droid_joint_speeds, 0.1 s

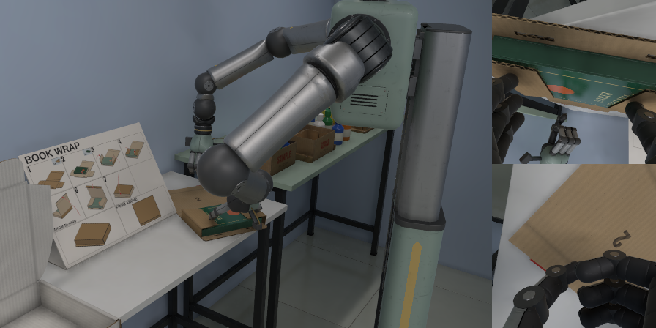R joints 77 43 -109 74 -57 5 28, 558 -300 54, -1 15 -99, -8 99 15, 0, tips 0 1 145, 23 11 108, 0 11 108, -23 11 108. L joints 47 32 -112 110 13 -37 -26, 386 -74 52, 43 -63 -65, 75 65 -13, 108, tips 0 64 145, 23 -64 146, 0 -62 147, -23 -62 147. Torso joints 818. Base. Camera 43 1305 704, 21 -92 -34, -97 -23 4

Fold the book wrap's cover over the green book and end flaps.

[0.01, -0.51, -0.28, -1.04, -0.03, 0.46, -0.91, 1.00, 0.000, 0.000, 0.000, 0.000, 0.000, 0.000, 0.000, 0.000, 0.000, 0.000, 0.000, 0.000, 0.00, 0.00, 0.00, 0.00, 0.00, 0.00, 0.00, 0.27, 0.000, 0.000, 0.000, 0.000, 0.000, 0.000, 0.000, 0.000, 0.000, 0.000, 0.000, 0.000, 0.000, 0.000, 0.000, 0.00]
